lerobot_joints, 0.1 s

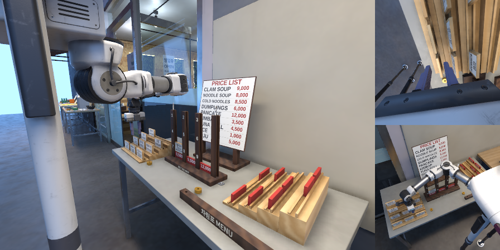R joints -16 92 -97 92 -89 83 17, 503 482 155, 0 -1 -100, 100 0 0, 31. Torso joints 656. Base. Camera 131 -537 391, 59 79 -18, 80 -60 -1
{"j1.pos": -15.8, "j2.pos": 91.6, "j3.pos": -97.0, "j4.pos": 92.0, "j5.pos": -88.8, "j6.pos": 83.3, "j7.pos": 17.4, "grip.pos": 28, "t1.pos": 656.1, "forward.pos": 0.0, "left.pos": 0.0, "turn_left.pos": 0.0}

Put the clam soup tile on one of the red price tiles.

{"j1.pos": -22.2, "j2.pos": 87.9, "j3.pos": -99.2, "j4.pos": 82.9, "j5.pos": -91.3, "j6.pos": 79.9, "j7.pos": 15.2, "grip.pos": 28, "t1.pos": 656.1, "forward.pos": 0.0, "left.pos": 0.0, "turn_left.pos": 0.0}
